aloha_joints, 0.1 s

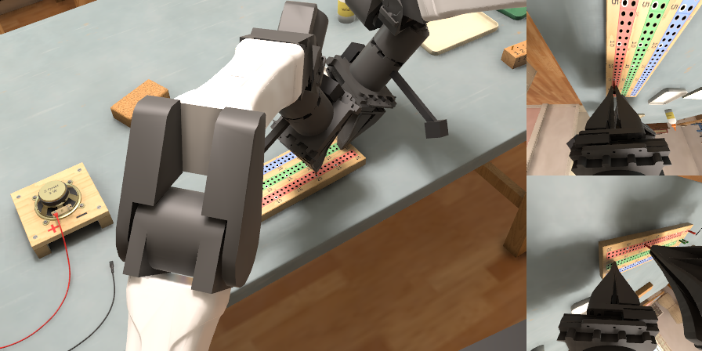R joints 9 49 74 41 59 8, 514 -131 28, 15 54 -83, -14 84 53, 0. L joints 39 54 57 43 76 -29, 479 -65 45, 17 -45 -87, 94 33 1, 4. Camera -19 182 665, 62 -21 -75, -39 -92 -6
[0.678, 0.949, 0.990, 0.757, 1.322, -0.505, 0.06, 0.163, 0.862, 1.285, 0.720, 1.033, 0.144, 0.00]

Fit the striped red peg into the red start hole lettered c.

[0.644, 0.846, 1.094, 0.763, 1.285, -0.557, 0.06, 0.163, 0.862, 1.285, 0.720, 1.033, 0.144, 0.00]
